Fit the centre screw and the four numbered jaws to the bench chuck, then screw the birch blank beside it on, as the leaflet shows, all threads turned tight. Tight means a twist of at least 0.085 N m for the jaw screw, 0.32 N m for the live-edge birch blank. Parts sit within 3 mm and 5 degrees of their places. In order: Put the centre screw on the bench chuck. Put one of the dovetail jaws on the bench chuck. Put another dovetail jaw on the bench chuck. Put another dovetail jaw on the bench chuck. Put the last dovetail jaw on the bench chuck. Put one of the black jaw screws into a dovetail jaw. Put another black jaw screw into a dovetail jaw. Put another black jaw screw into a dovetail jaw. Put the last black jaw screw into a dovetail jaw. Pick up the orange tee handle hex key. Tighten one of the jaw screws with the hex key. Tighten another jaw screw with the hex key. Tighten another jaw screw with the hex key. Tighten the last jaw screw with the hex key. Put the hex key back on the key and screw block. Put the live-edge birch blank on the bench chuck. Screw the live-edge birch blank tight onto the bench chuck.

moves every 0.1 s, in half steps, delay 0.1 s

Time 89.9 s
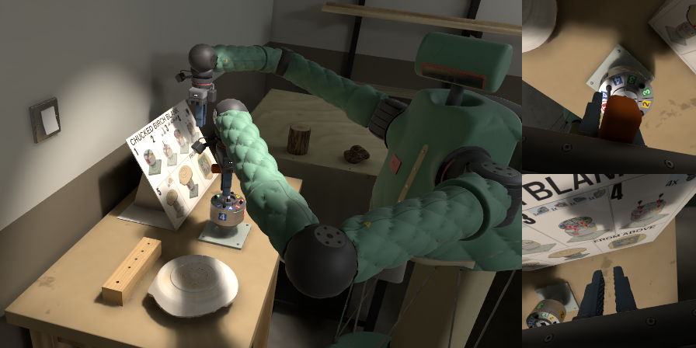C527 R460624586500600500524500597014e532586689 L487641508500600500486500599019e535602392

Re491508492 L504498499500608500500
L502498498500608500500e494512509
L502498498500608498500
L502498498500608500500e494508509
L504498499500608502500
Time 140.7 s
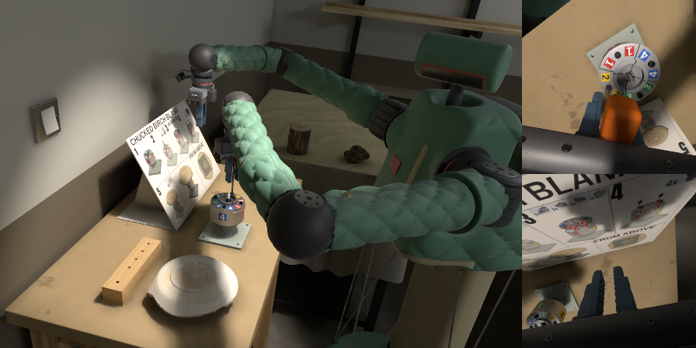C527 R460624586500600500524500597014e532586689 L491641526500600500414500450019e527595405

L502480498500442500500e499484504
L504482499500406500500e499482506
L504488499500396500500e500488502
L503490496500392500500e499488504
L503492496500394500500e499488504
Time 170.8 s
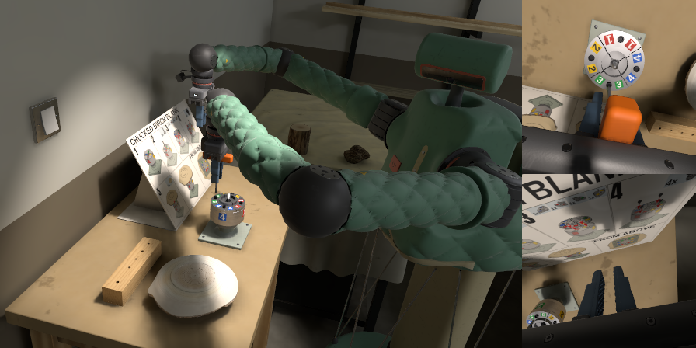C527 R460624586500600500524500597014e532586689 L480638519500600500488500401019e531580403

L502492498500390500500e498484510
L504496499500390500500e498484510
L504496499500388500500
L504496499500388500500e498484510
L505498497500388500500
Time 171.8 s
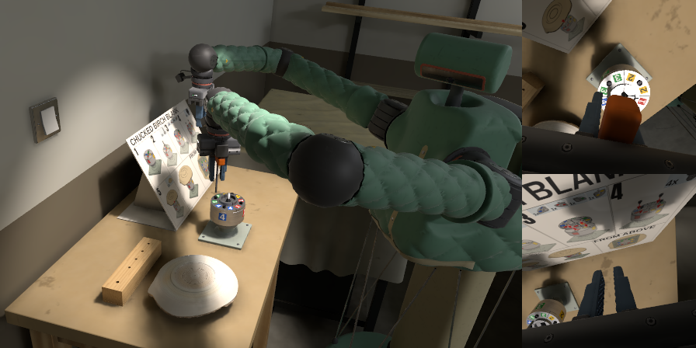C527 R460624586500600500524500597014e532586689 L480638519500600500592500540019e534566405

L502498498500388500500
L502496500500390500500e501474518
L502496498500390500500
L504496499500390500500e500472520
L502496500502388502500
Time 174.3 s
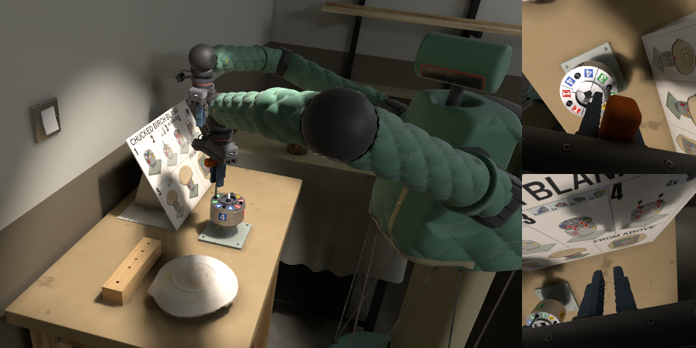C527 R460624586500600500524500597014e532586689 L480641519499600499444500583019e537551410

L504498499500608500500
L504498499500608500500e482546497
L503498496500608500500
L503498496500608500500e486540498
L503498496500610500500
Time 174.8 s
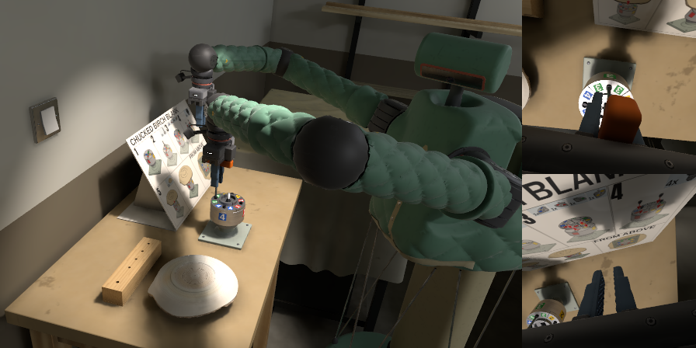C527 R460624586500600500524500597014e532586689 L480641519500600500543500590019e534562406

L503498496500610500500e486538502
L503498496500606500500
L502498498498610500500e485536503
L502498498498610500500
L502498498500610500500e487534506
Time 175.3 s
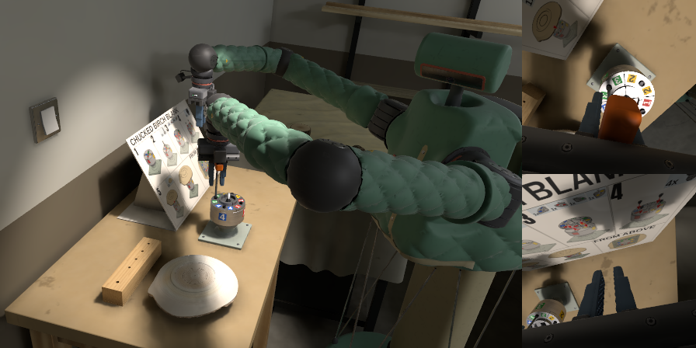C527 R460624586500600500525500597014e532586689 L480642519500600500600500510019e533570404

L503498496500606500500
L503498496500610502500e489530506
L502498498500608502500
L502498498500608500500e489530506
L502498498500606500500
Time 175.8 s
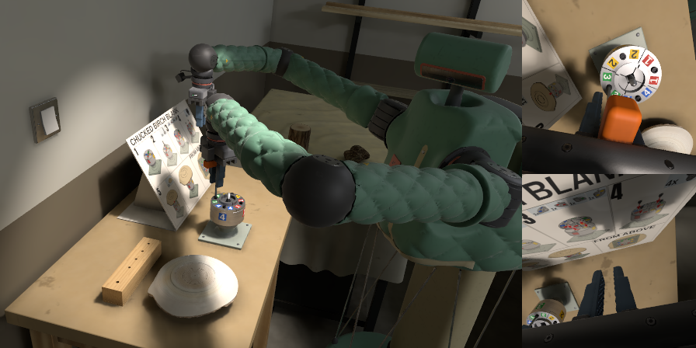C527 R460624586500600500524500597014e532586689 L480642519500600500557501418019e531577403

L502498498500608500500e491526506
L502498498500610502500
L502498498500608502500e490524508
L502498498500608500500
L502496498500604500500
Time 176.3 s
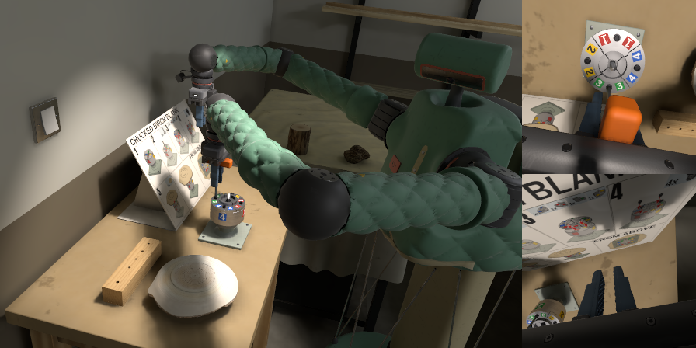C527 R460624586500600500524500597014e532586689 L480642519500600500460500409019e530582402

L502492498500558500500
L502486498500500502500e494498511
L502482498500446502500e499482508
L502482498500408500500e498478510
L502486498500394500500e498482510
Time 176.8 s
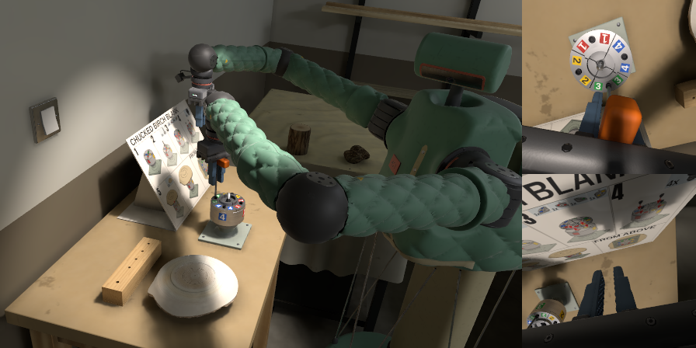C527 R460624586500600500524500597014e532586689 L480640519500600500436500423019e530583402

L502488498500390500500e498484510
L503492496500392500500e498486510
L503492496500390500500e498482510
L505494497500388500500e498482510
L504494499500390500500
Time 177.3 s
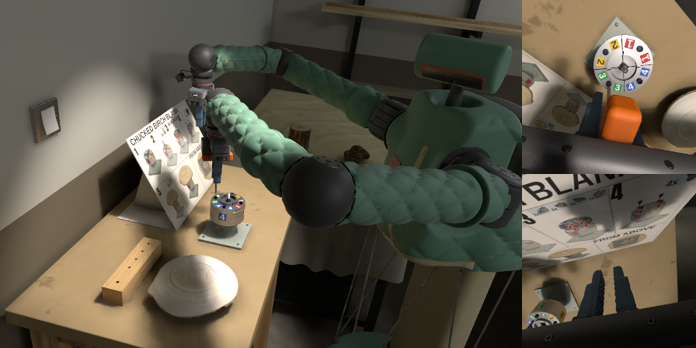C527 R460624586500600500524500597014e532586689 L480638519500600500534500406019e532576403

L504496499500388500500e498484512
L502496498500390500500
L502496498500390500500e500478512
L504498499500390500500
L504496499500390500500e500480512
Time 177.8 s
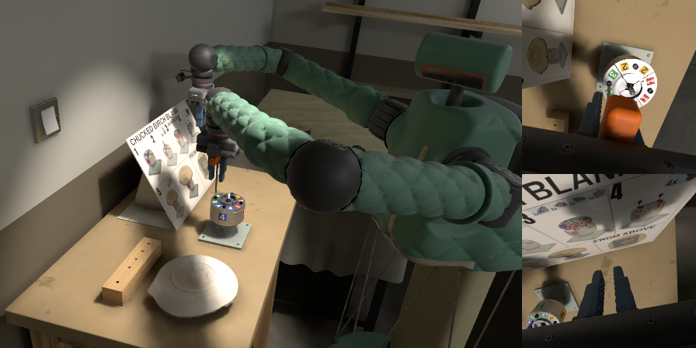C527 R460624586500600500525500597014e532586689 L480638519500600500599500483019e533569404

L504496499502392500500
L504496499500388500500e500478514
L504496501500392500500e501470516
L504496501500388500500
L502496500500390500500e501474518
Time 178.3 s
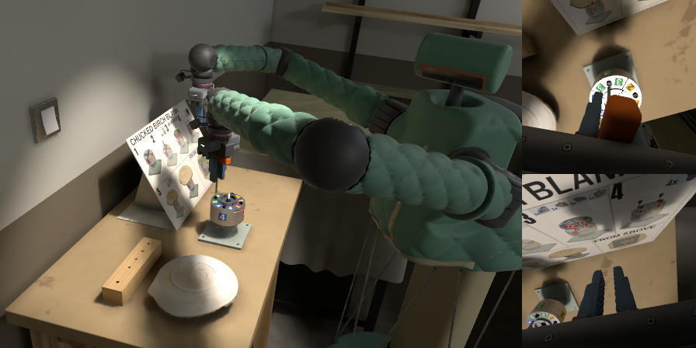C527 R460624586500600500524500597014e532586689 L480638519500600500564500577019e535560406

L502498498500390500500
L502496498500388502500e502470521
L502496498502390500500
L502494500502388500500e502470525
L502496498500392500500
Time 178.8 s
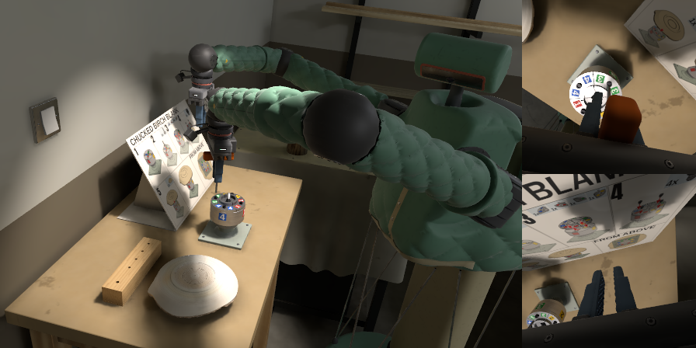C527 R460624586500600500524500597014e532586689 L480638519500600500464500593019e538550410

L502496498500390500500e502464533
L502498498500388500500
L502496498500424502500
L502496498500472502500
hold
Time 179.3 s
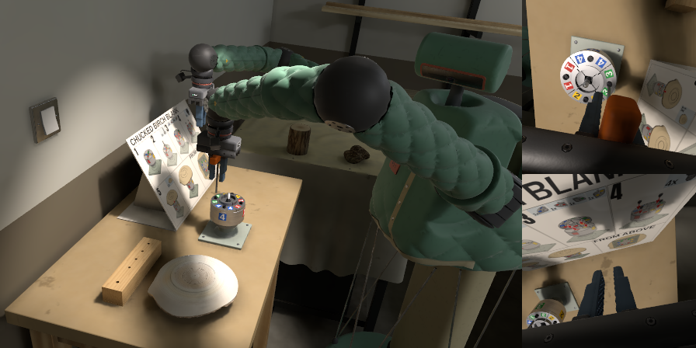C527 R460624587500600500524500597014e532586689 L480638519500600500403500525019e541539416

hold
L502508498500498500500
L502516498
L502516498e484518511
L502512498500504500500e486516510
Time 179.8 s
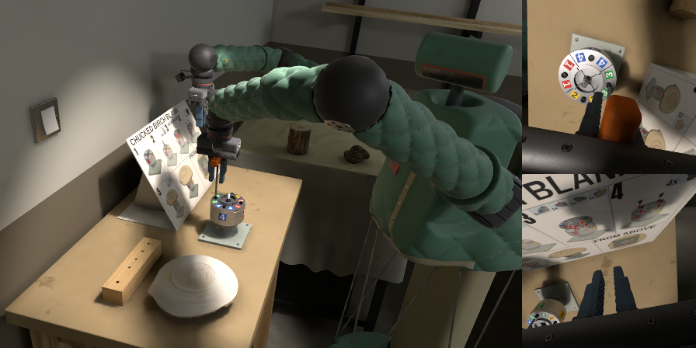C527 R460624586500600500524500597014e532586689 L480640519500600500402500521019e540540416

L504504499500520500500e485522503
L502500498502540500500
L503498496502570500500e482542489
L504498499500596500500
L504498499500606500500e478552488
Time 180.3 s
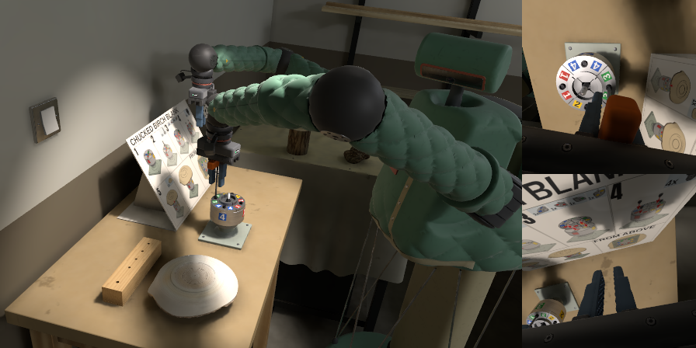C527 R460624586500600500524500597014e532586689 L480642519500600500414500551019e539544414

L504498499500608500500
L505498497500608500500e480554488
L503498496500606500500e481548493
L503498496500608500500
L503498496500608500500e483546495
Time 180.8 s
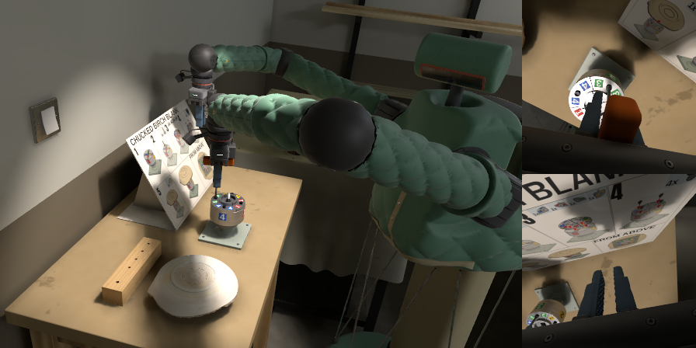C527 R460624586500600500524500597014e532586689 L480642519500600500498500600019e536555409

L503498496500610500500
L502498498498610500500e484542499
L502498498498608500500
L502498498500606500500e486536502
L503498496500608500500
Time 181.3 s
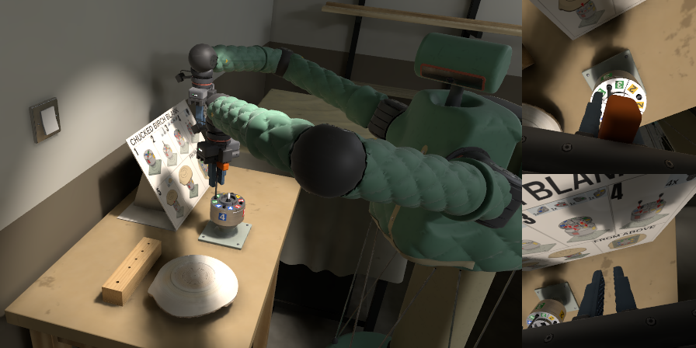C527 R460624586500600500524500597014e532586689 L480642519500600500585500553019e534565405

L503498496500608502500e487536502
L503498496500608500500
L502498498500608500500e487534504
L502498498500608500500
L502498498500602502500e489530506
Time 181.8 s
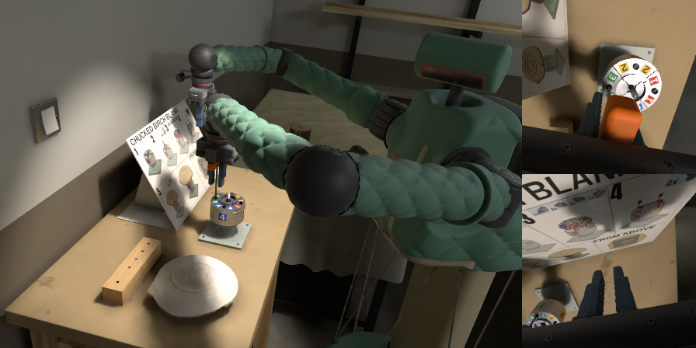C527 R460624586500600500525500597014e532586689 L480642519500600501589500454019e532573404

L502498498500580502500
L502498498500556500500
L503498496500528500500
hold
hold
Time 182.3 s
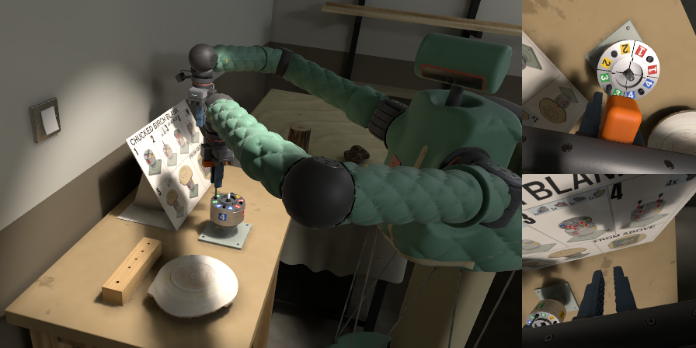C527 R460624586500600500524500597014e532586689 L480642519500600501544501410019e531577403

L502494498498500500500
L502488498498494500500
L503478496498486500500
L501466494500480500500e501480506
L495464485500470502500
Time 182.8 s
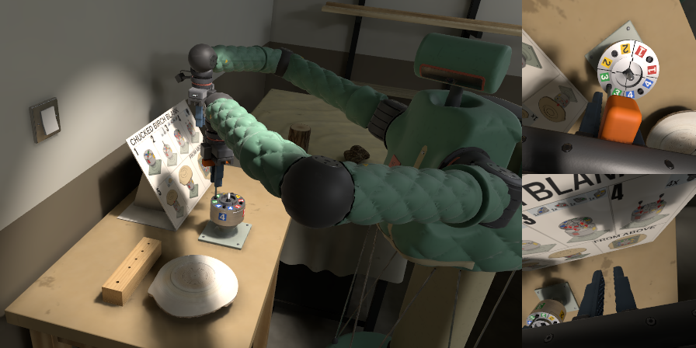C527 R460624586500600500524500597014e532586689 L480640519500600500548500412019e532576403

L485466471500460500500
L469474448500450500500
L454482427500444500500
L447488411500434500500e519500471
L444494405500428500500e519498473
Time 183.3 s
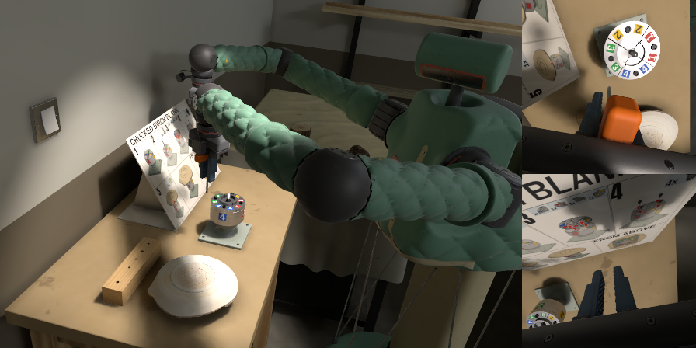C527 R460624586500600500524500597014e532586689 L473633508500600500579500439019e536572398

L442500402500422502500e517504475
L442506404500416502500e512510480
L440510404500412500500e509510485
L440514404500410500500e504510490
L440518402500410502500e501514492
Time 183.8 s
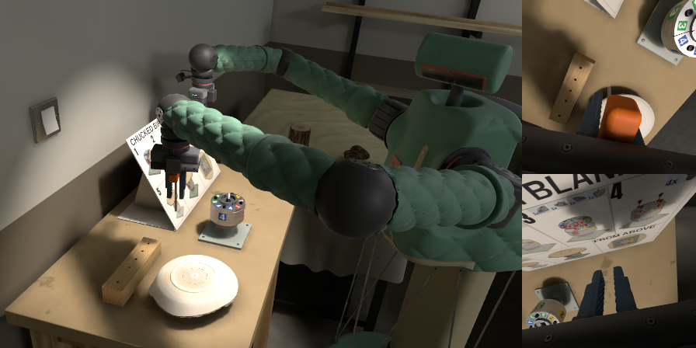C527 R460624586500600500525500597014e532586689 L456635482500600501599500511019e543571389

L442524402498408502500e496516497
L443528407500412500500e491520503
L445532411500416500500e486522508
L451540418500424502500
L461542432500436502500
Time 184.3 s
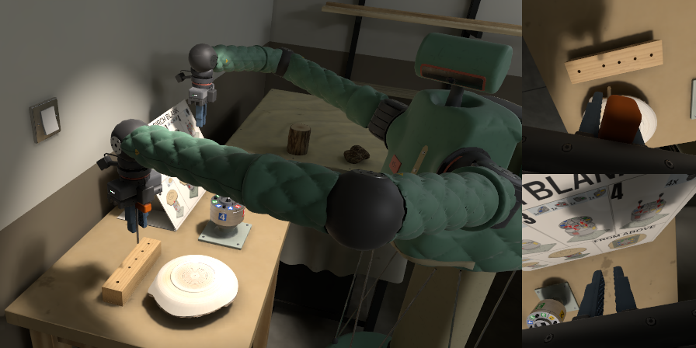C527 R460624586500600500524500597014e532586689 L439643455501600501557499582019e545573386

L474544453498456502500
L484540473498472500500
L496528489500488500500e483520515
L503516496
hold
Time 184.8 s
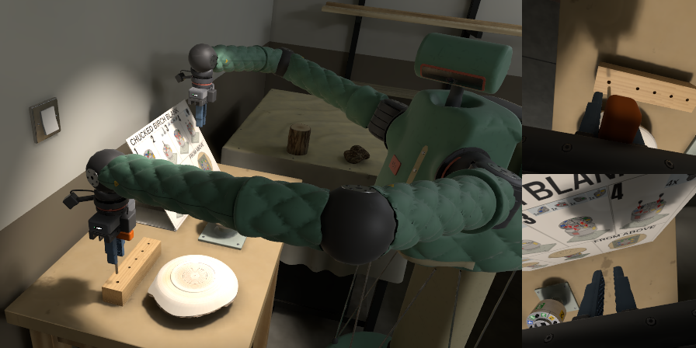C527 R460624586500600500524500597014e533586689 L431654444500600500522500598019e543579385

L502500498
hold
hold
L504500499
L504506499
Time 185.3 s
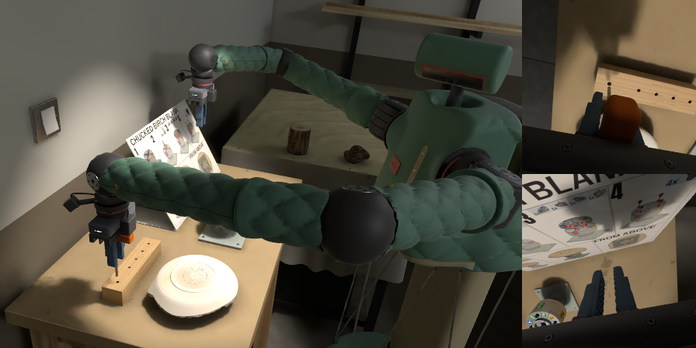C527 R460624586500600500524500597014e532586689 L431655444500600500522500597019e543579385

L502514498
L502520498
L502524498
L502528498
L502534498
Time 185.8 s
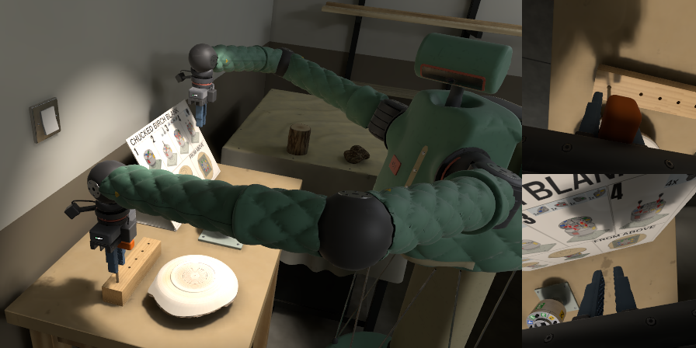C527 R460624586500600500524500597014e532586689 L431660444500600500523500597019e543582385

L504538499e483528513
L504530499e485520514
L502516500
L502508500
L502500498
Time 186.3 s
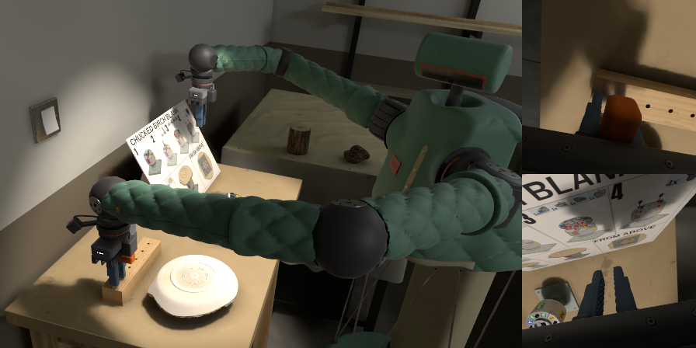C527 R460624586500600500524500597014e532586689 L431669444500600500523500597019e542586385

hold
hold
L504498499500500502525
hold
L502496498
hold
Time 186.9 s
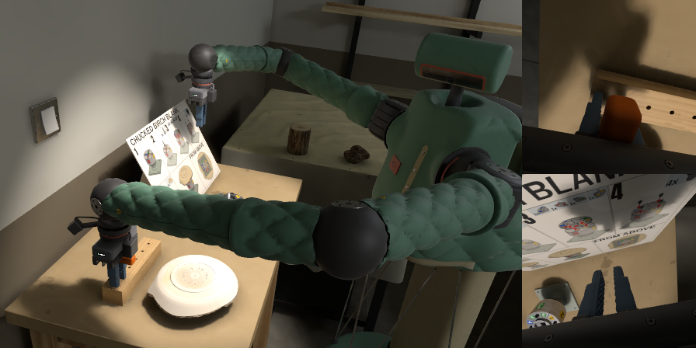C527 R460624586500600500524500597014e532586689 L432670444499600500523500597019e542586385

L502496498
hold
R503496496500500500505
R503496484500502500500
R502496468500504500523 L502496498
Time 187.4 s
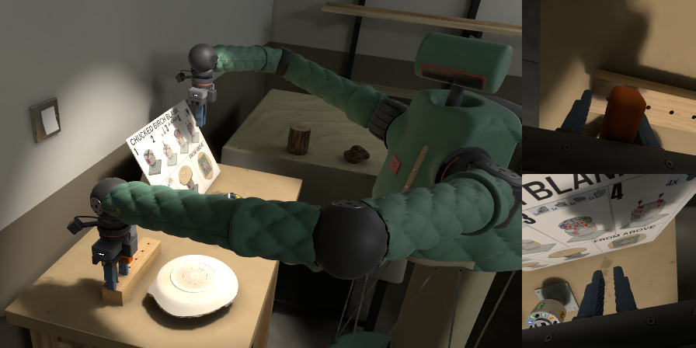C527 R460624586500600500524500597014e532586689 L431670444499600500523500597044e542586385

R500496441500506500500 L502490498
R501494415500510502522 L502482498
R501494392500514502500e433480421 L502468498
R500496382500514500515 L504456499
R499498378500514500500 L504442499
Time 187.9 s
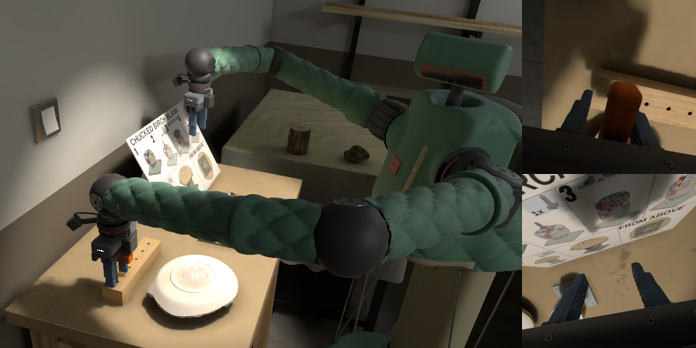C527 R459624568500600500532500595059e522583677 L431666444500600500522500597044e542584385

R499504380500516502500 L502436498e491482515
R501510378500516502500 L504434501e491478517
R502514376498514500500 L506436501500500500504e493480515
R499518378498514500500 L515444497
R498518382500516502503e448500389 L528452493500500500517
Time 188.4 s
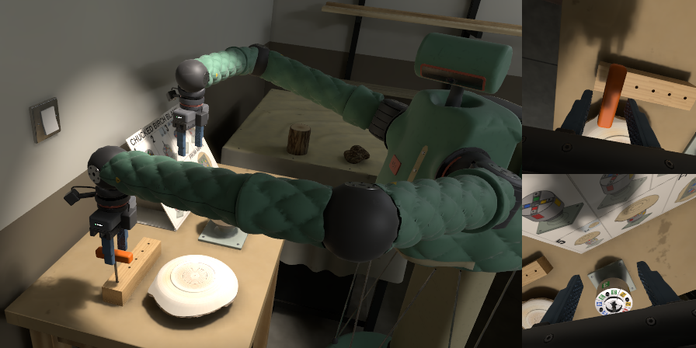C527 R459626534500600500546500589073e505579652 L432650444499600500523500597044e544576385

R499522378500516502500e452500382 L555466487
R501522380500514502500e457510385 L582482482500500500511
R501528380500514500500e460518379 L603494478500504500500
R498532382498514500500e466520380 L614504477500510498503
R497538388498514502500 L616506478500518498500
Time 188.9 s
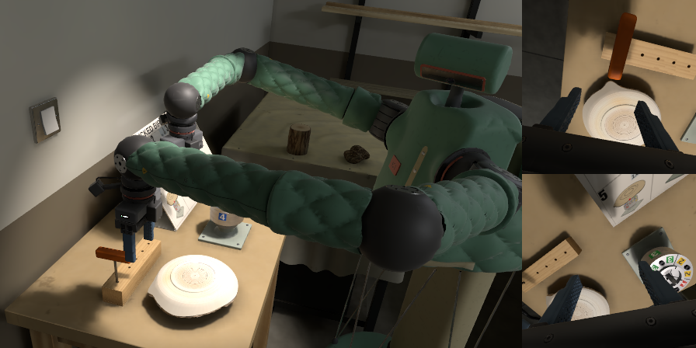C527 R458634501500600501558499581076e493578622 L449643440499600500524501597072e557572373

R499540392500514502500 L618506478500526498500e569516441
R499538404500512502500 L618506478500534498500e571516445
R498532418498510502500 L616506478500540498500e572518450
R500522445498508500500 L605504482500540500500e567520457
R501510470 L590502485500538500500
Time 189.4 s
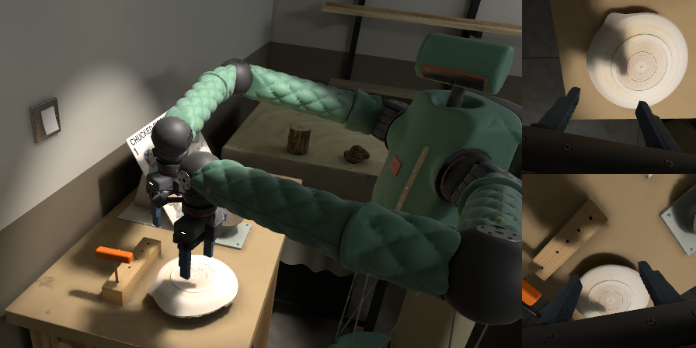C527 R457645472500600500568500574076e488583595 L481646433499600500549500587075e580574356

R500502488498502502500 L567500491500528498500
L540500495500518498500
L516500499
R501498504500500500500 L506498501
hold
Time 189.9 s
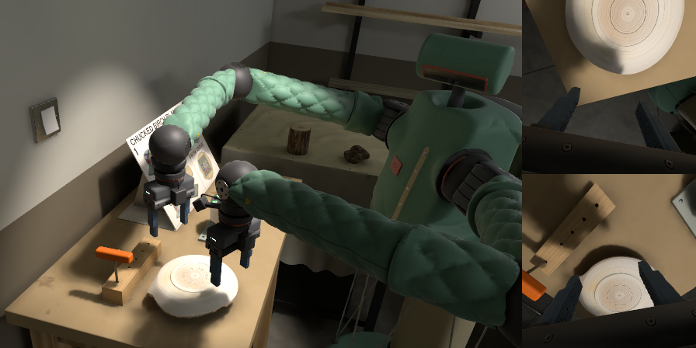C527 R457646467500600500569500572076e488584591 L496647430499600501567500574075e592578349

hold
hold
hold
R501496504 L501496504
R501496508 L501496508
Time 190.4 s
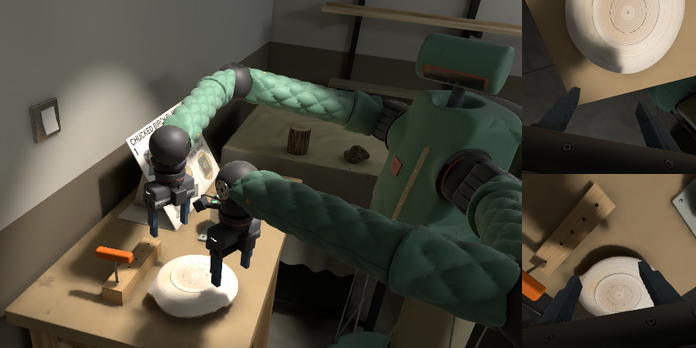C527 R457646467500600500569500572076e488584591 L496647430500600501567500574075e592578349

R503496509
R503496507
hold
hold
R502498500 L502498502
R502508502 L502508502498502500500
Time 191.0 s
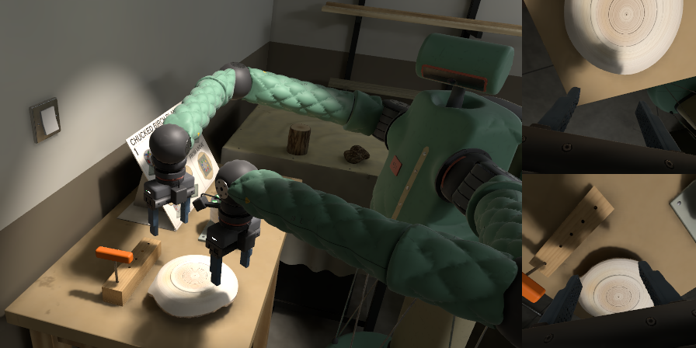C527 R457646468500600500569500572076e488584592 L496647431500600501567500574075e592578349

R502524502 L502524502498504500500
R502546500500502500500 L500546502500506500500e481518505
R502564498 L500564500500506500500e479526504
R500574500 L500570500498504500500e479530502
R502574500500502500500 L502572500500504500500e477530506
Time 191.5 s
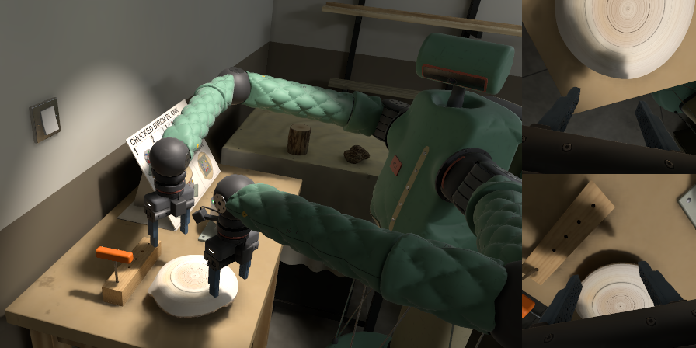C527 R457656468500600500570500572076e487589591 L495656431500600500570500572075e590581349

R504566501 L502564502
R504556503500500500500 L501556504
R504550503 L501548504
R502540502 L502540502
R502526502 L502526502
